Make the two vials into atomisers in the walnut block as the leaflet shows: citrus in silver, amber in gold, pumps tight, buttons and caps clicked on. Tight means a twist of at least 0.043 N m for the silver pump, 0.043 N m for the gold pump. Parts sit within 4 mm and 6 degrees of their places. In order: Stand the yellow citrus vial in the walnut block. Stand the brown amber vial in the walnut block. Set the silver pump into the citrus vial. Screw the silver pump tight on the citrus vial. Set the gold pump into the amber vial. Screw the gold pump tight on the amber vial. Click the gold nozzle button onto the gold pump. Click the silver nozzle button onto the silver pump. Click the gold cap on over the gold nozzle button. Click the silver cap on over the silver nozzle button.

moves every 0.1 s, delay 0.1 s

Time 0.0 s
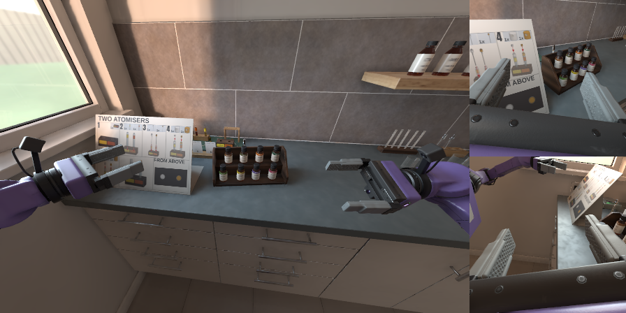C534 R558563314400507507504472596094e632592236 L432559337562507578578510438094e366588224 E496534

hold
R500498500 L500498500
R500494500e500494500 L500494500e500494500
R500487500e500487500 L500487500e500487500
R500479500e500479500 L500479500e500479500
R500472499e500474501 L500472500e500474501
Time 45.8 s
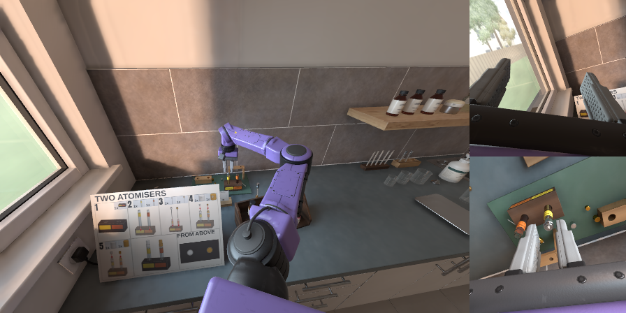C533 R493629413500600500400500507024e548570349 L418513215472478593579550536094e455576100 E425533

hold
hold
hold
R498505499
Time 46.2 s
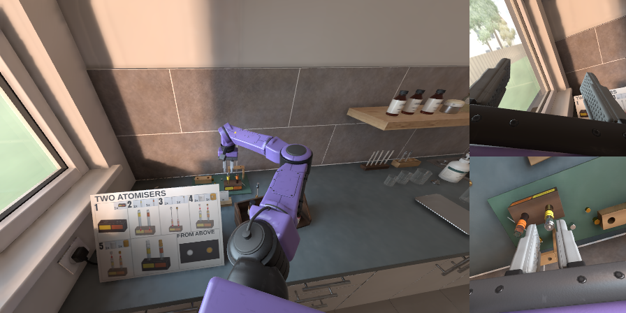C533 R493629413500600500400500505024e548570349 L418513215472478593579550536094e454576100 E425533

R497509499
R497513499
R498513499
R499511499
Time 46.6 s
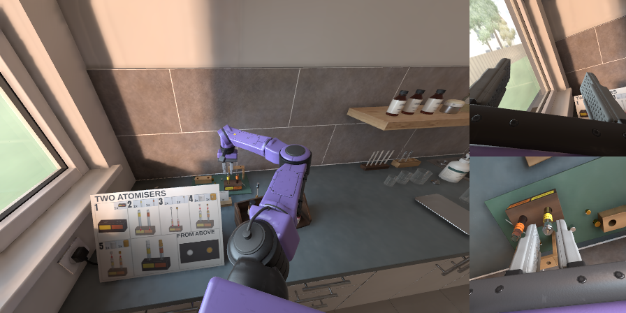C533 R492632413500600500400500505024e547570350 L418513215472478593579550536094e454576100 E425533

R500508499499500500476
R500504500
hold
hold
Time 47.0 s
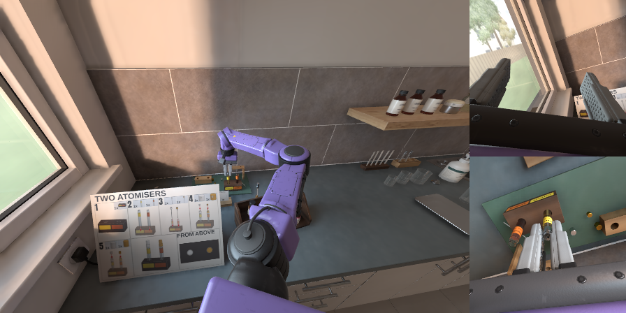C533 R492634413500600499400500505013e547571350 L418513215472478593579550536094e454576100 E425533

hold
R500503500
R500505500500504500500
R500505500500523499500
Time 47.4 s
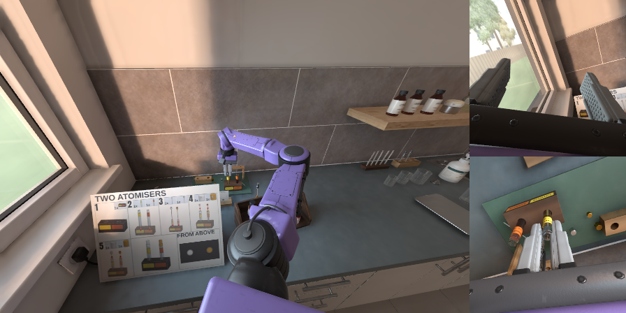C533 R492634413500600499400500505013e547571350 L418513215472478593579550536094e454576100 E425533

R500505500500545499500
R500505500500563499500e501504500
R500505501500571500500e500504501
R500505501500573500500e500501500
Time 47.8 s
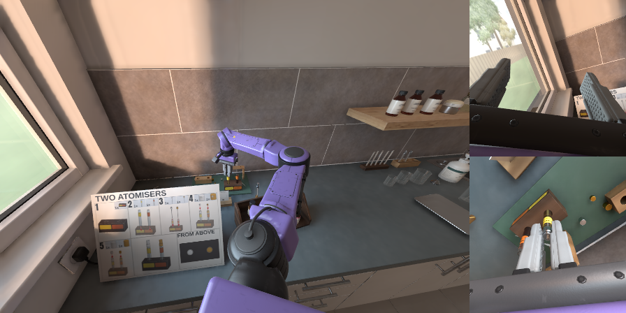C533 R492635413500600500420500560013e547572351 L418513215472477593579550536094e454576101 E425533

R500505501499573500500
R500505501499573500500
R500505501499573500500
R500505501500573500500
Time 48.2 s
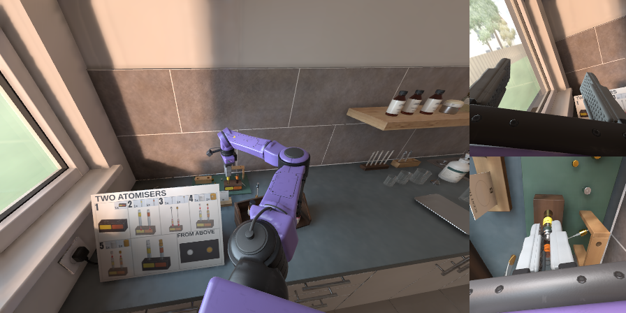C533 R492634413500600500480500598013e547573351 L418513215472477593579550536094e454576101 E425533

R501505500500573500500
R501505500500573499500
R501505500499574500500e501504500
R500505500499574500500e499502501
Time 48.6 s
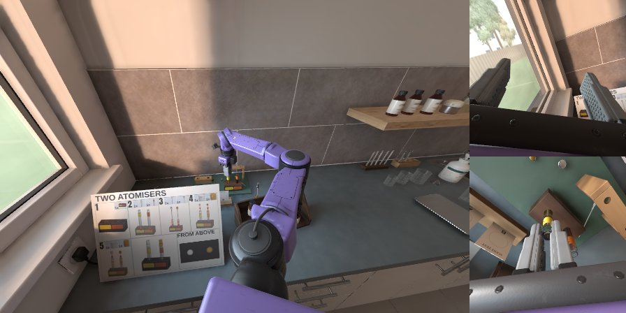C533 R492634413500600501558500581013e548575351 L418513215472477593579550536094e454576101 E425533

R500505500499574500500
R500505500499573500500
R500505500499573500500
R500505500499573500500
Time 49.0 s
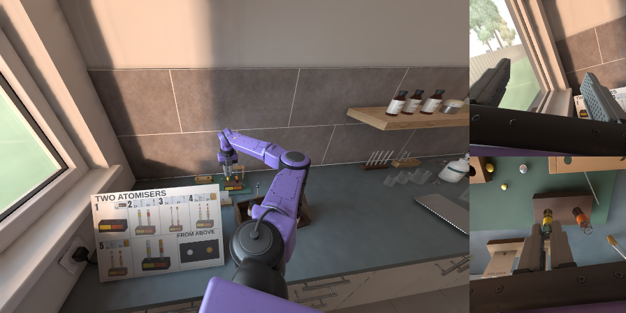C533 R492635413500600500600500501013e548577351 L418513215472477593579550536094e454576101 E425533

R500505500499573500500
R500505500499573500500
R500505501499573500500e498503501
R500505501499574499500
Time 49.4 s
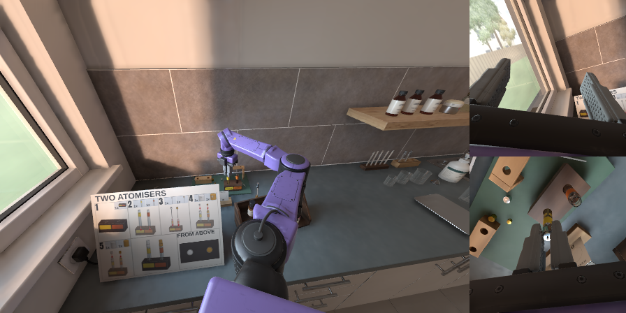C533 R492635413500600500569501427013e548579351 L418513215472477593579550536094e454576101 E425533

R500505501499574499500
R500505501499573499500
R500505501499573500500
R501505500499573500500
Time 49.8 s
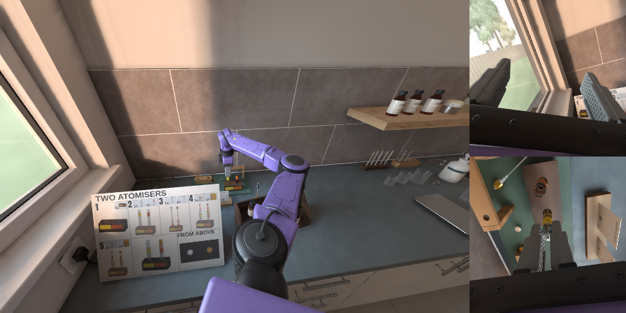C533 R492635413500600500493500400013e548581351 L418513215472477593579550536094e454576101 E425533

R501505500500574500500
R501505500499573500500e500506500
R500504500499570500500e500504500
R500503501499550500500
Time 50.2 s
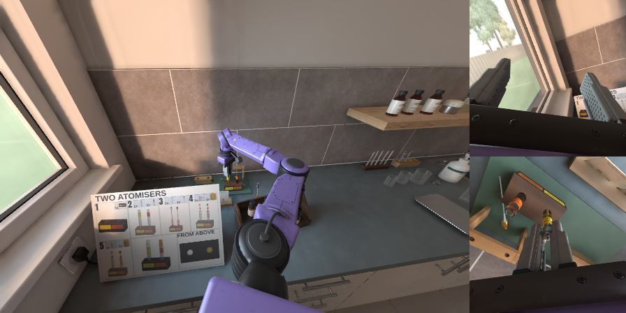C533 R492635413500600500422500437013e548583351 L418513215472477593579550536094e454576101 E425533

R500501501499528500511
R500500501
hold
hold
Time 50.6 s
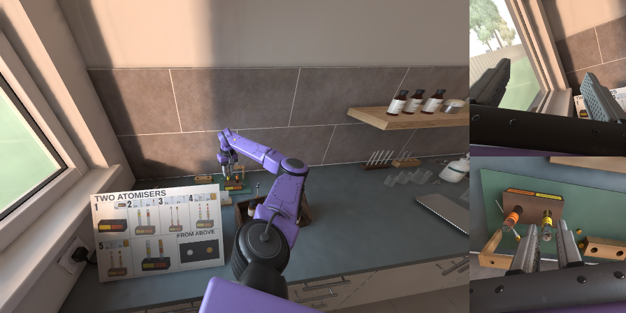C533 R492635413500600500409500458024e548583350 L418513215472478593579550536094e454576100 E425533

R500499499500496500500
R500499499500476500500
R500500500500453500500
R500500500500435500500
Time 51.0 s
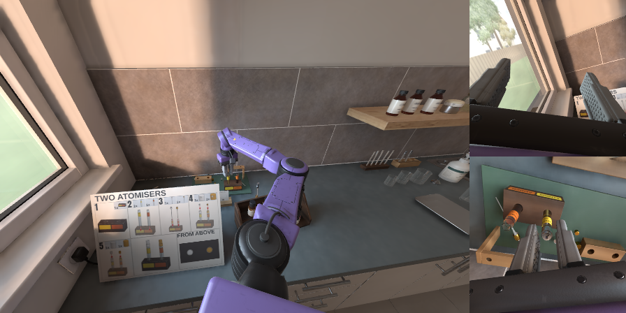C533 R492634413500600500420500440024e548582350 L418513215472478593579550536094e454576100 E425533

R501501500500427500500
R500500500500425500500
R500500500500425500500e501492500
R500500500500425500500
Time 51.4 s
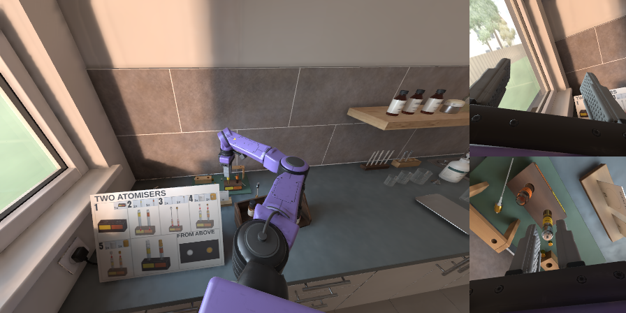C533 R492635413500600499491500400024e548581350 L418513215472478593579550536094e454576100 E425533

R500500500500425500500
R500500500500424501500
R500500500500425501500
R500500500500425501500e500492499
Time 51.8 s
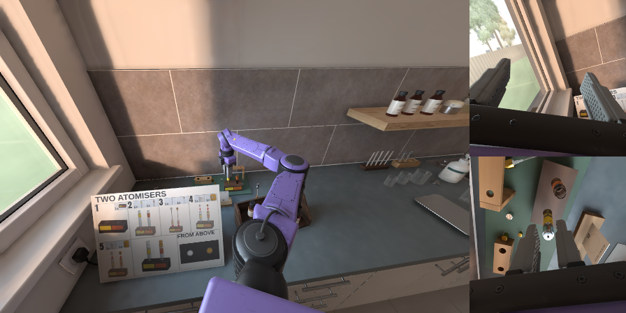C533 R492635413500600499569500428024e548580350 L418514215472478593579550536094e455577100 E425533

R500500500500425500500
R500500500500425500500
R500500500500425500500
R500500500500425501500
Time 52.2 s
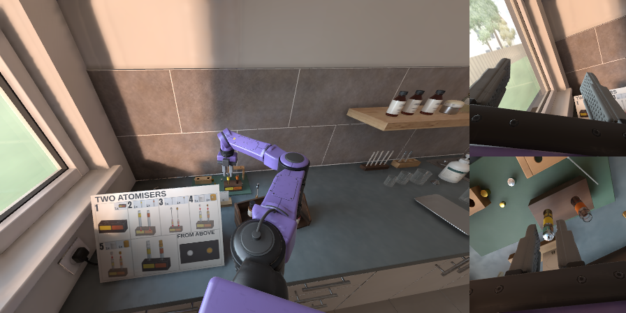C533 R492635413500600499600500505024e548577350 L418514215472478593579550536094e455577100 E425533

R500500500500424501500
R501500500500424501500e500492499
R500499500500424500500
R500499499500425500500
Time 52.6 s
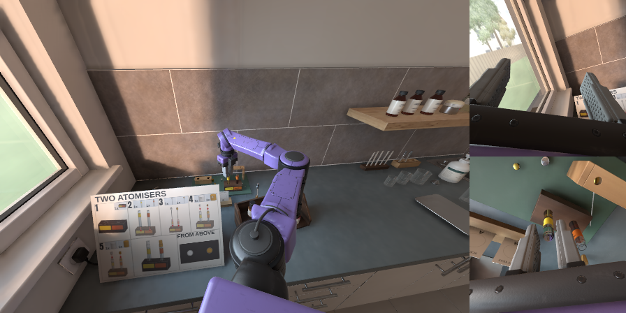C533 R492635413500600499561500579024e547575350 L418513215472478593579550536094e454576100 E425533

R500499499500425500500
R500500500500425501500
R501500500500429501500
R500500500500449500500
